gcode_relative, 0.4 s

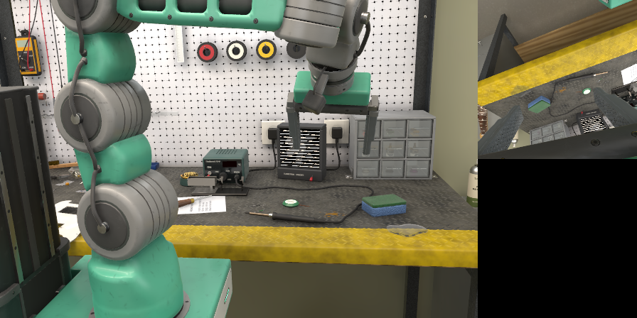R 374 166 256, 4 60 -80, -99 13 5, 110. Camera 326 -598 422, -15 96 -24, 99 14 -4

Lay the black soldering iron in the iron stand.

G91 G1 X-8.6 Y11.7 Z-11.9 A-2.7 B-2.0 C4.0 S70.0
